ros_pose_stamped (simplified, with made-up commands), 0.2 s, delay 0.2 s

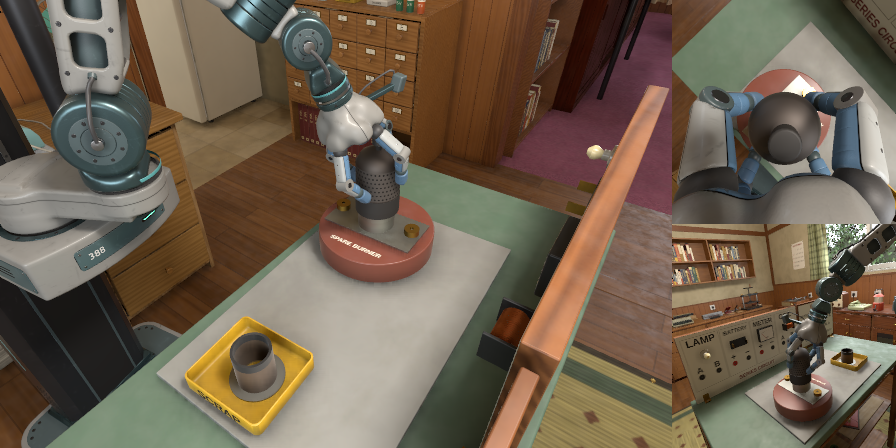R 523 308 172, 33 25 -91, -7 -95 -29, 75, tips 0 -47 157, 47 0 157, 0 47 157, -46 0 157. Camera 767 -296 584, -37 69 -63, 89 46 -3
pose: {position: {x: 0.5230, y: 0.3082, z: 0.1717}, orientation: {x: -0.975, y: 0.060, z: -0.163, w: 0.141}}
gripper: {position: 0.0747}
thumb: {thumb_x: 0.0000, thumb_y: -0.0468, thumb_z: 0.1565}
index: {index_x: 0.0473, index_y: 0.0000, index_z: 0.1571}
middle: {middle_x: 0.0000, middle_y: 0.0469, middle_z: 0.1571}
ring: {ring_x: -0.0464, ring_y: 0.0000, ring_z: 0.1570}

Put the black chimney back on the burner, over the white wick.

pose: {position: {x: 0.5224, y: 0.3078, z: 0.1661}, orientation: {x: -0.975, y: 0.060, z: -0.163, w: 0.141}}
gripper: {position: 0.0601}
thumb: {thumb_x: 0.0000, thumb_y: -0.0178, thumb_z: 0.1465}
index: {index_x: -0.0007, index_y: 0.0030, index_z: 0.1351}
middle: {middle_x: 0.0010, middle_y: -0.0011, middle_z: 0.1346}
ring: {ring_x: 0.0006, ring_y: 0.0030, ring_z: 0.1350}
